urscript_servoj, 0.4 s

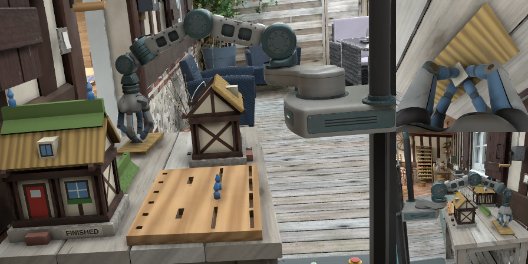R joints 49 -43 65 55 0 60 1, 686 -182 41, 0 0 -100, 99 -13 0, 20, tips 0 -21 154, 25 0 157, 0 18 153, -25 0 157. Torso joints 586. Base. Camera 337 1417 460, 8 -96 -25, -99 -5 -10
servoj([0.8580, -0.7484, 1.1409, 0.9519, -0.0046, 1.0473, 0.0251])
rq_move(224)
set_thumb([0.000, -0.021, 0.154])
set_index([0.025, 0.000, 0.157])
set_middle([0.000, 0.018, 0.153])
set_ring([-0.025, 0.000, 0.157])
set_torso([0.586])
set_base([0.000, 0.000, 0.0000])

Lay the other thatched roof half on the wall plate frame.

servoj([0.8584, -0.7487, 1.1075, 0.9597, -0.0049, 1.0726, 0.0252])
rq_move(247)
set_thumb([0.000, -0.014, 0.152])
set_index([0.004, 0.000, 0.146])
set_middle([0.000, 0.008, 0.148])
set_ring([-0.004, 0.000, 0.146])
set_base([0.000, 0.000, -0.0003])
